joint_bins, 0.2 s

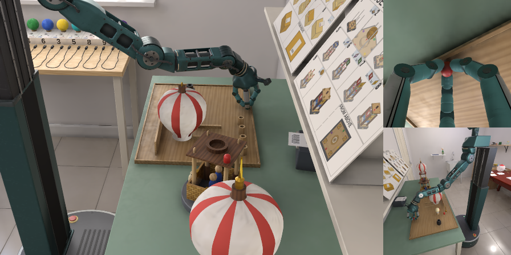R joints -15 44 45 16 -40 159, 683 191 30, 16 9 -98, -86 -47 -19, 12, tips 0 -14 152, 12 7 152, -13 7 152. Torso joints 733. Base. Camera 504 -1227 838, -2 84 -54, 100 3 1

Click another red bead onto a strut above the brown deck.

128 127 130 128 127 128 0 128 128 128 128 128 128 128 128 128 143 128 128 128
